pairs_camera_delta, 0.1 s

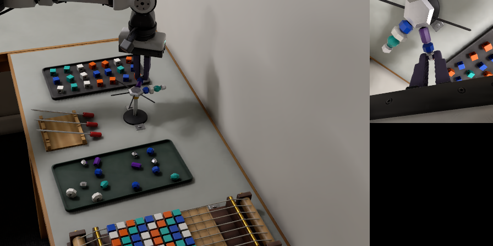R -112 -128 1459, -6 76 64, -98 -15 9, 12. Base. Camera 930, 7 -77 -64

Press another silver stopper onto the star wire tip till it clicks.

position x=-2 y=+7 z=-8 rotation rx=-0.8 ry=+0.0 rz=+0.5 grip=-12 | base forward=+0 left=+0 turn_left=+0.0
